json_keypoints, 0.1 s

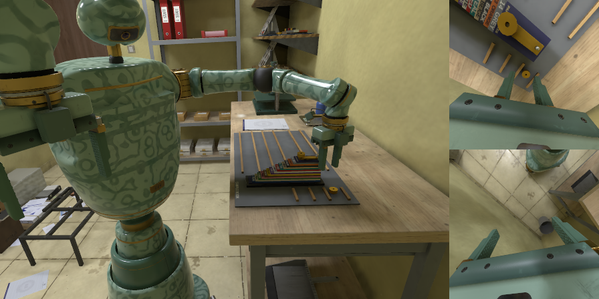R 386 -334 283, 0 0 -100, 0 100 0, 110. L 604 281 100, -1 0 -100, 58 81 -1, 38. Base. Camera 753 -461 463, -53 75 -40, 82 56 -5
{"right": {"points": [386.1, -334.0, 403.1, 385.9, -399.1, 283.2, 386.0, -269.1, 283.1]}, "left": {"points": [605.5, 281.0, 219.6, 620.8, 304.7, 99.4, 587.2, 257.9, 99.7]}, "base": [0.0, 0.0, 0.000]}

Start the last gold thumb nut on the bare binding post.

{"right": {"points": [386.0, -334.0, 403.1, 385.8, -399.0, 283.2, 385.9, -269.0, 283.1]}, "left": {"points": [615.1, 279.4, 204.0, 617.5, 308.6, 84.1, 609.4, 251.6, 83.9]}}
